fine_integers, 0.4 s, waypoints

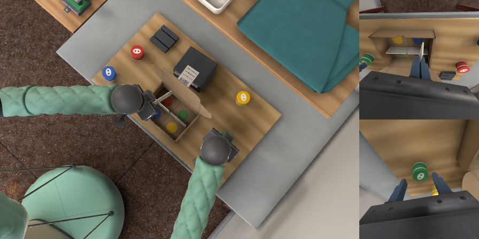R 614 -487 88, 35 -8 -94, 22 98 0, 66. L 595 -210 124, 26 -14 -96, 44 90 -1, 2. Base. Camera 392 -440 1314, 17 10 -98, 49 -87 0
61392,-48678,8824,3077,27645,-557,6591,59476,-21001,12384,6430,27765,-1065,173,0,0,0

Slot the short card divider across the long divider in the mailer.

61365,-48694,8813,3073,27643,-564,6591,58891,-26062,11816,2937,27792,-540,3,0,1,1
